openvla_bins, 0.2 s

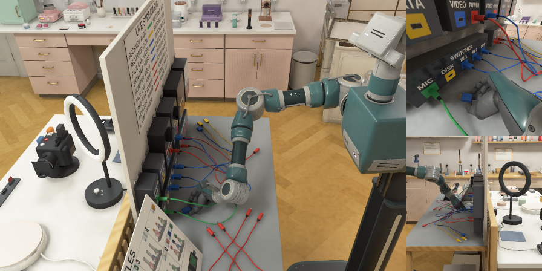R -44 261 1287, -57 74 37, -22 -56 80, 15, tips 16 26 125, 16 68 125, 5 43 99, -10 40 66, -21 39 60. Base. Camera 972, -3 -81 -58

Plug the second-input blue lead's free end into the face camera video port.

128 128 128 128 128 128 39 128 128 128 128 128 128 128 128 131 128 128 128 128 128 128 128 128 128
